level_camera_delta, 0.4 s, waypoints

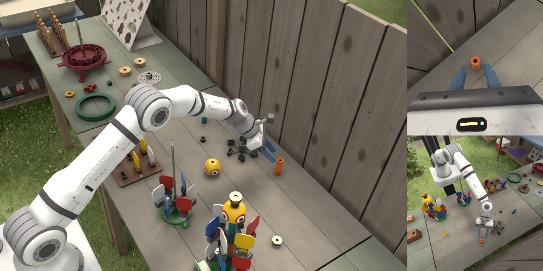R 247 993 975, 64 77 -8, -13 0 -99, 38. Base. Camera 1939, 1 68 73, 100 -1 0

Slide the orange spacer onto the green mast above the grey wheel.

R529536496500500500500
